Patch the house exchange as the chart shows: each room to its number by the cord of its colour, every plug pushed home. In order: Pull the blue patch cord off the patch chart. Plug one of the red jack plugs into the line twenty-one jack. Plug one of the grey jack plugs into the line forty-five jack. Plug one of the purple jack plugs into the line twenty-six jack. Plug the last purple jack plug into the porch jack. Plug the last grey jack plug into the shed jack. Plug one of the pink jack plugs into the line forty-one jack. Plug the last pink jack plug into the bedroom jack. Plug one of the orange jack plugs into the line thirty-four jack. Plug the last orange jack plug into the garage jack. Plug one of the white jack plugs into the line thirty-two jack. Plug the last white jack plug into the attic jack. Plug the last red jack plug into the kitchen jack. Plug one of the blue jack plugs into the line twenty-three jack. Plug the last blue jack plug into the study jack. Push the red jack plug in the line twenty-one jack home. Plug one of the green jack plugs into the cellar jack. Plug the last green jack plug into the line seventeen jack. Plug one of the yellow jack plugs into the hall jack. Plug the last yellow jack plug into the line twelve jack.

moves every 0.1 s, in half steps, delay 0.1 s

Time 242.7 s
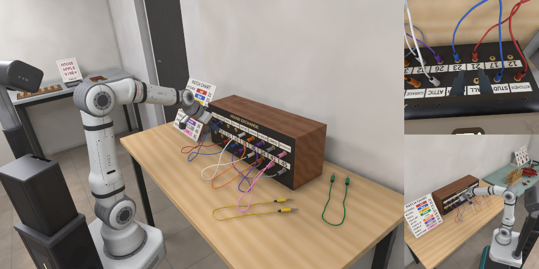C525 R505631532551578535443500582024e411559446

R559482418500490500500
R563486417500490500500
R563482417500490498500
R563484417500492498500
R562486415500492498500
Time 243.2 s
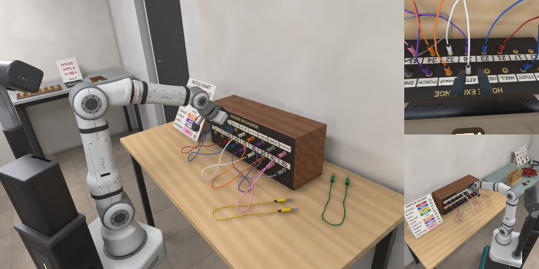C525 R519626512548578539437500578024e411559444

R563484417500490500500
R563484417500490500500
R564484417500492498500
R562484415500492498500
R563484417498492500500
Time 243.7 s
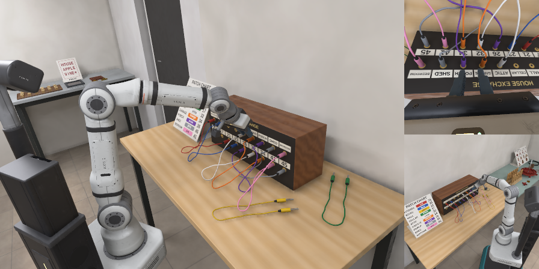C525 R537622488545578543431500572024e422560444

R561484420498492500500
R558486423500492498500
R548488435500492498500
R536492452
R523496474500498500500
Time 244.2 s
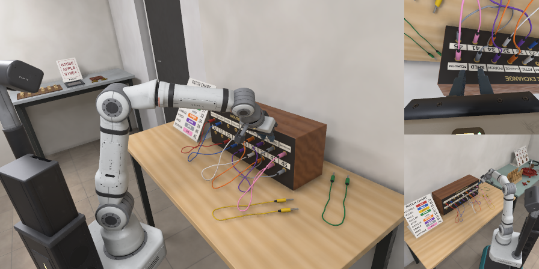C525 R552618469541579546425500566024e435563442

hold
hold
hold
hold
B501500495
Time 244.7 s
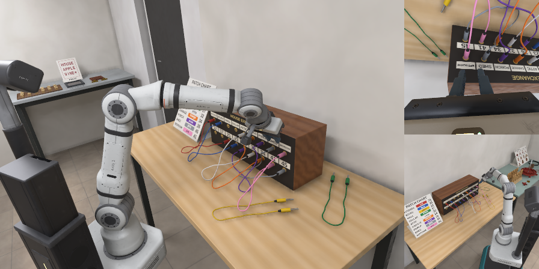C525 R553618467541578546425500566024e436563441

B505500482
R500500498 B510500462
R501502498 B514499442
R501500498 B517499427
R501500498 B518499419
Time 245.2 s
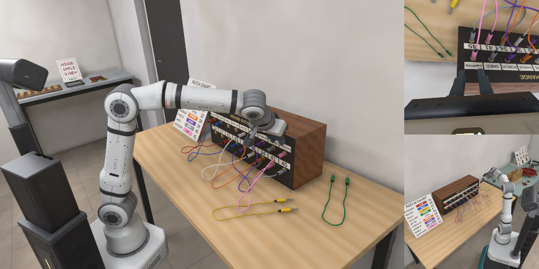C525 R558618459545578543430500572024e440563442

B516499422
B512499433
B507498453
hold
R498498500
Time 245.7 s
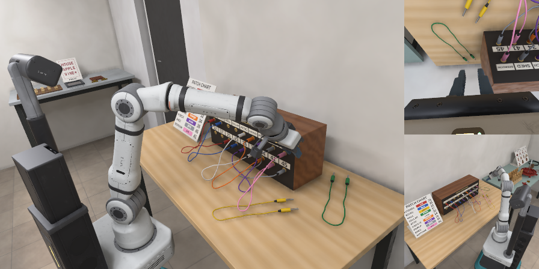C525 R564618439551579535443500582024e444563441

hold
R501502504
R499500502
hold
hold
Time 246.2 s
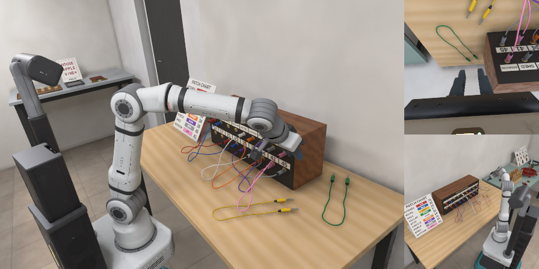C525 R563618437551578535444500583024e443563441

R516508506 B500500500
R532518515502498500500
R555532526502496500500
R569540533501494498500
R581546538501494498500
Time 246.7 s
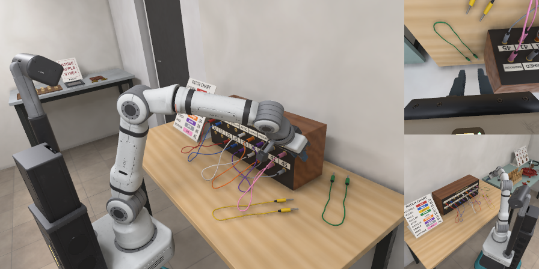C525 R571623441551578536442500582024e453566440

R583550540501494498500
R585550539501494498500
R585550539501494496500
R585550539501494496500
R583548540501494498500
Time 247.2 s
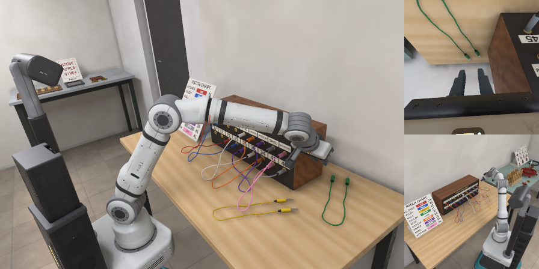C525 R593636451550577540437500578024e474578441

R583548540503494497500
R585550539503494497500
R585550539501494496500
R583550538501494496500
R574552536501494498500
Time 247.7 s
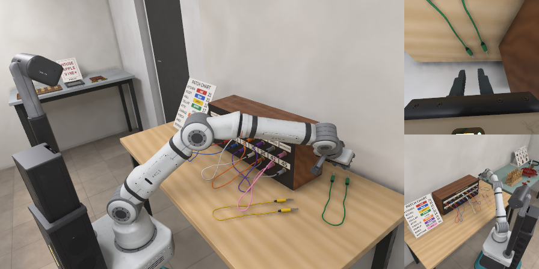C525 R615649462549575544433500574024e495598443

R563554530501496498500
R542548523501498498500
R521536511
R507518503
hold
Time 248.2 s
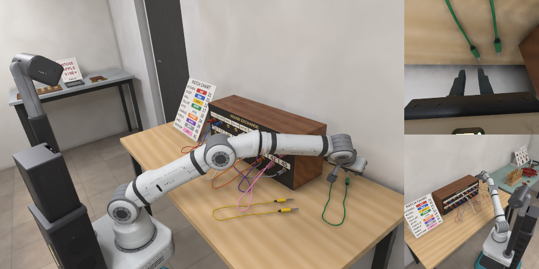C525 R626661468548575546431500572024e505613445

hold
R500498500
R500502500
R499512506499496502500
R496524511496494507500
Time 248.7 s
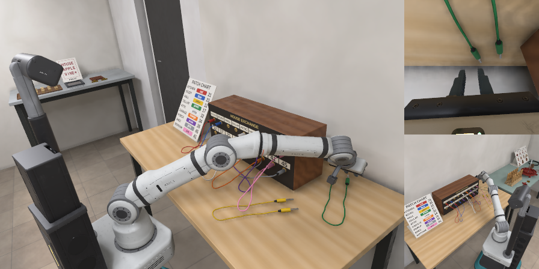C525 R626662469548574546431500572024e505614445

R498540517492492508500
R496548517492490508500
R497544513495492505500
R499532504
R500516500
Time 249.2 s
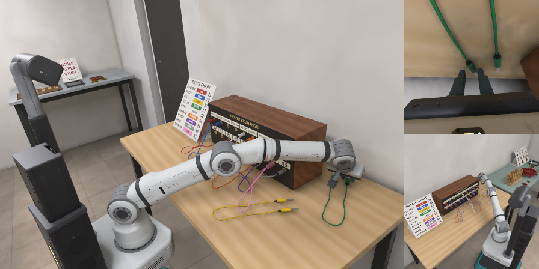C525 R625672472541579545426500567024e508621447

R500508500
hold
hold
hold
R500500500498500500476
hold
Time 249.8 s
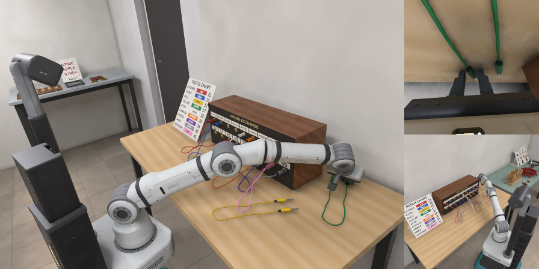C525 R625673472541579545426500567024e508621447

hold
hold
hold
hold
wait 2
R489484486
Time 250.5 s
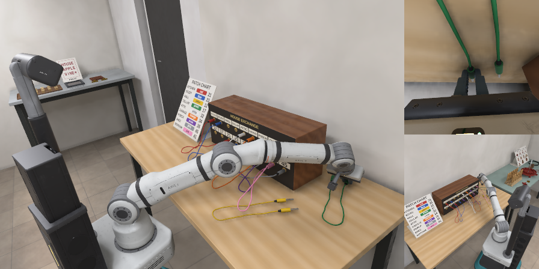C525 R626673472541580544426500567012e508621447

R477468471
R463448449502502500500
R452446437500502502500
R442454421499504502500
R436468412499508502500
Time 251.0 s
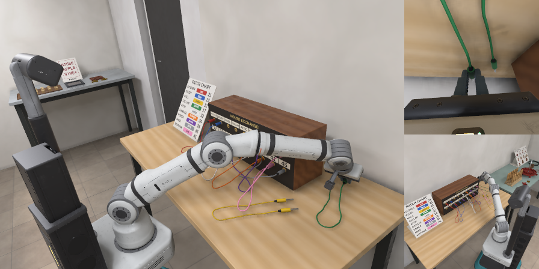C525 R616663459541580544427500569012e499604441

R435480407499510502500
R435484407499508502500
R437484406499508502500
R435486407499510502500
R433486409499510502500
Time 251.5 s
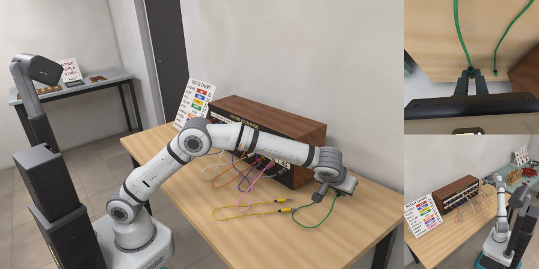C525 R600658434544581539434499575012e485589432

R433486409499510502500
R433488409497510503500
R431490409497510503500
R430490412497510505500
R428492412497512505500
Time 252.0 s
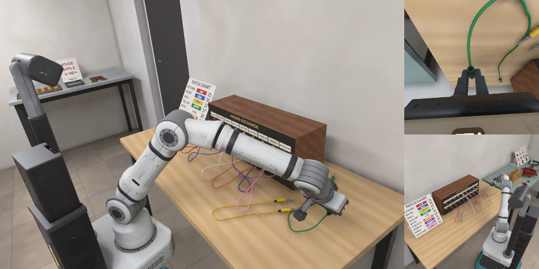C525 R582655410546582534441500581012e472580424

R426494413497512505500
R424496413497512505500
R424496415497512505500
R425498417497514505500
R424498415497514507500
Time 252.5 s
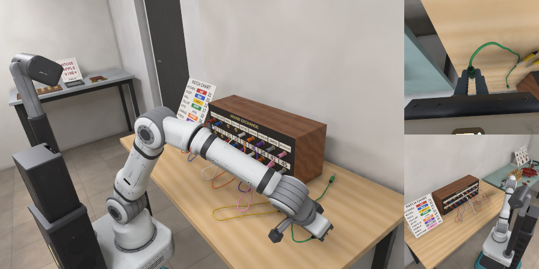C525 R565654390546584527449500586012e463575420

R422500416497512507500
R422498416497512507500
R422498416497514505500
R424498415497514507500
R424498415497512507500
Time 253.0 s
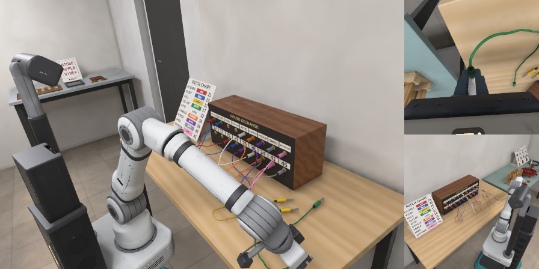C525 R543654365544587520461499592012e452572414

R424498415497512507500
R422498416497514505500
R423498418497514505500
R425498417497514507500
R424500415497512507500
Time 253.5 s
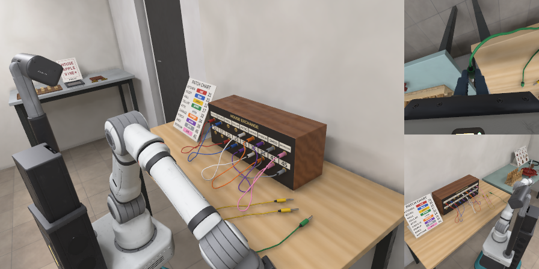C525 R523653343542590513472499596012e446573407

R424498415497512507500
R422498416497514507500
R424498415499514506500
R422498416499512506500
R424500415499512506500
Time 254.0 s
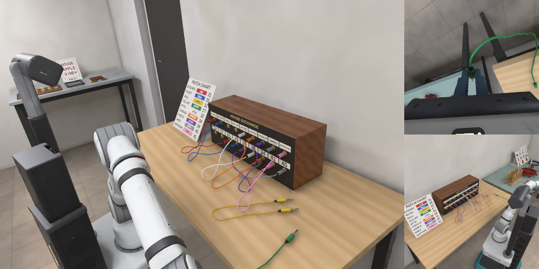C525 R503653320538592507484499599012e441577397

R424498415497514507500
R427496427497514507500
R451486475499510504500
R477478524
R496480534498502500500
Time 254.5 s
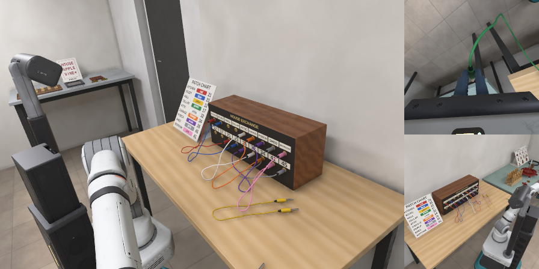C525 R489650309535594503493499600012e436578393

hold
hold
R500500500
hold
hold
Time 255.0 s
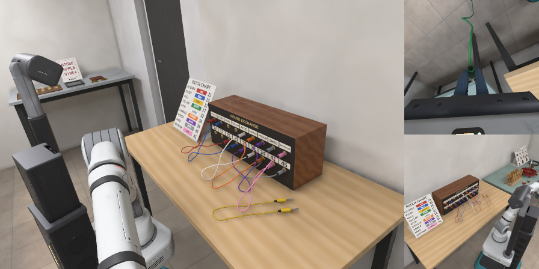C525 R489649311535594503493500600012e435577395

hold
hold
hold
R516490543500498500500
R534480584501496498500
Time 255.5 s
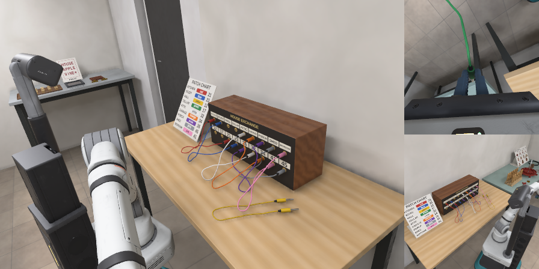C525 R490649313535594503493499600012e435575397

R542470609500496498500
R540474606501496498500
R540476606501494498500
R542474605501494498500
R541474603501494498500
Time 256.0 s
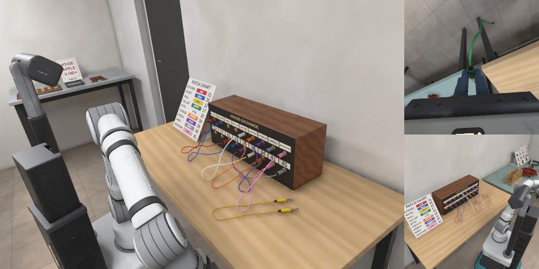C525 R500642341537593504489500599012e433565417

R541474603501494498500
R541474603501494498500
R542474605501494498500
R539474604
R537476604501494498500
